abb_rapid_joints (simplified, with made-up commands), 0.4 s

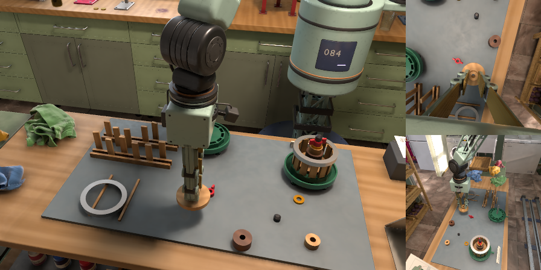R joints 26 58 85 0 36 64, 838 -399 107, 1 -1 -100, 100 0 1, 28. Torso joints 149. Camera 1368 -293 687, -77 -12 -62, -17 99 1
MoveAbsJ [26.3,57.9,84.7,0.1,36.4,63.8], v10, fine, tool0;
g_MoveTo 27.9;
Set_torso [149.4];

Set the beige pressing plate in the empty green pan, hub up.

MoveAbsJ [29.2,51.1,96.0,0.2,32.8,60.9], v300, fine, tool0;
g_MoveTo 18.4;
